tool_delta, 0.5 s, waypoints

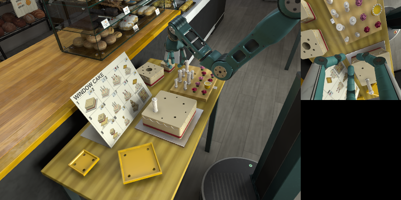R 80 599 973, 0 100 0, 15 -1 -99, 33, tips 0 -25 152, 22 13 152, -21 12 152. Base. Camera 782, -5 65 76, 100 7 0

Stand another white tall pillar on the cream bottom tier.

R608344551501499504500t500500500i500500500m500500500
